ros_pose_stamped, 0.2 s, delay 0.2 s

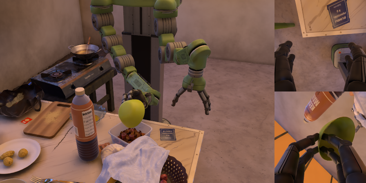R 697 209 162, 91 -13 39, 38 63 -68, 0, tips 19 -6 146, 18 7 145, -18 7 146, -18 -7 146. L 561 448 111, 2 -3 -100, -10 -99 3, 126, tips 18 74 147, 18 -74 147, -18 -74 147, -18 74 147. Camera 1561 571 746, -81 -30 -49, -34 94 -2
right_pose: {position: {x: 0.6967, y: 0.2087, z: 0.1621}, orientation: {x: -0.188, y: 0.519, z: -0.389, w: 0.738}}
right_gripper: {position: 0.0000}
right_thumb: {thumb_x: 0.0186, thumb_y: -0.0065, thumb_z: 0.1456}
right_index: {index_x: 0.0184, index_y: 0.0072, index_z: 0.1454}
right_middle: {middle_x: -0.0184, middle_y: 0.0071, middle_z: 0.1456}
right_ring: {ring_x: -0.0184, ring_y: -0.0069, ring_z: 0.1457}
left_pose: {position: {x: 0.5605, y: 0.4479, z: 0.1109}, orientation: {x: 0.999, y: -0.049, z: 0.013, w: 0.014}}
left_gripper: {position: 0.1261}
left_thumb: {thumb_x: 0.0184, thumb_y: 0.0740, thumb_z: 0.1466}
left_index: {index_x: 0.0184, index_y: -0.0741, index_z: 0.1465}
left_middle: {middle_x: -0.0184, middle_y: -0.0741, middle_z: 0.1465}
left_ring: {ring_x: -0.0184, ring_y: 0.0741, ring_z: 0.1465}

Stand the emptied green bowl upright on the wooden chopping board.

right_pose: {position: {x: 0.6979, y: 0.1933, z: 0.1723}, orientation: {x: -0.077, y: 0.602, z: -0.339, w: 0.719}}
right_thumb: {thumb_x: 0.0185, thumb_y: 0.0063, thumb_z: 0.1388}
right_index: {index_x: 0.0184, index_y: -0.0106, index_z: 0.1357}
right_middle: {middle_x: -0.0184, middle_y: -0.0089, middle_z: 0.1376}
right_ring: {ring_x: -0.0184, ring_y: 0.0092, ring_z: 0.1375}
left_pose: {position: {x: 0.5604, y: 0.4481, z: 0.1108}, orientation: {x: 0.999, y: -0.049, z: 0.013, w: 0.014}}
